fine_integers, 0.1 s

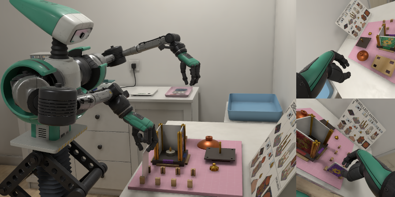R 384 -80 129, 1 0 -100, 100 2 1, 14, tips 15 33 124, 23 63 125, 6 61 125, -10 40 66, -21 39 60. L 478 390 267, 0 1 -100, -87 49 1, 17, tips 15 -31 125, 23 -62 125, 7 -63 126, -10 -40 66, -21 -39 60. Base. Camera 700 -1192 585, -25 94 -24, 97 25 -4
38424,-7999,12889,22036,22372,102,1384,1524,3278,12407,2343,6258,12528,648,6067,12480,-1003,3993,6596,-2120,3896,5958,47768,38978,26705,-15791,27074,199,1655,1464,-3110,12486,2340,-6242,12513,676,-6288,12558,-1022,-3970,6570,-2116,-3894,5965,0,0,0

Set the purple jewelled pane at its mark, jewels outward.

38443,-7992,11856,22031,22369,112,743,1520,3527,12431,2343,5758,12528,648,5667,12480,-1009,4005,6597,-2128,3938,5921,47772,38970,26706,-15792,27075,201,1616,1463,-3104,12488,2338,-6247,12512,674,-6294,12555,-1026,-3955,6505,-2158,-3879,5986,-16,3,-1
